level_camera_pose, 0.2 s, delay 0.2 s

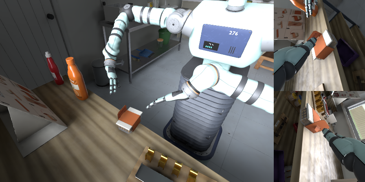R -152 468 608, -28 92 -26, 30 -17 -94, 25, tips 47 87 62, 22 121 81, 4 129 85. L 123 427 387, -6 97 -23, 97 0 -26, 24, tips 47 -87 62, 22 -120 82, 3 -128 85. Camera 1258, -1 63 78, 100 2 0
R462617402472592474530483406025t500500500i500500500m500500500 L531607347494597477597500474024t500500500i500500500m500500500

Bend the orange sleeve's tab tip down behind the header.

R462617402472592474530482406025 L531606347494597477597500474025i501500500
